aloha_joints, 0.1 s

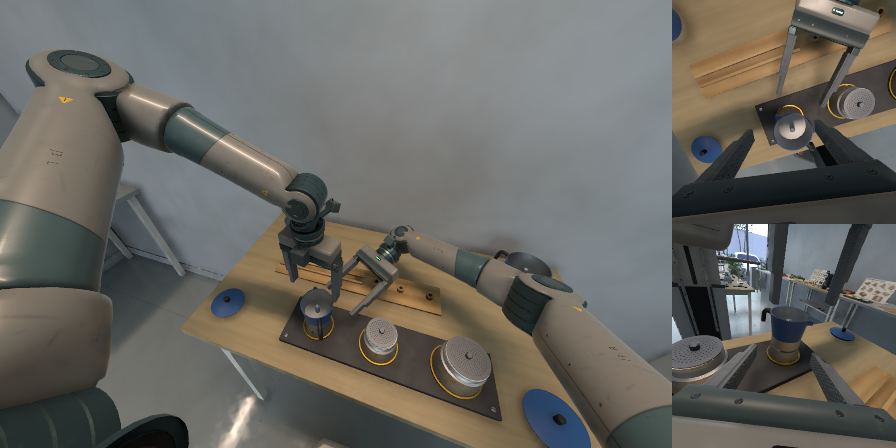R joints 67 11 -88 64 -40 84 -101, 490 103 78, -75 57 -35, 61 80 0, 98. L joints 118 36 -124 132 -83 63 -105, 450 166 167, 0 -1 -100, -22 -98 1, 112. Torso joints 755. Base. Camera 139 24 641, 75 21 -63, 26 -96 0
[2.065, 0.621, -2.165, 2.300, -1.448, 1.095, -1.834, 0.87, 1.163, 0.197, -1.532, 1.117, -0.692, 1.470, -1.765, 0.77, 0.755, 0.000, 0.000, 0.000]

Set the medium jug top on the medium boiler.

[2.080, 0.648, -2.189, 2.229, -1.412, 1.100, -1.570, 0.87, 1.206, 0.299, -1.514, 1.252, -0.665, 1.471, -1.708, 0.77, 0.755, 0.000, 0.000, 0.000]
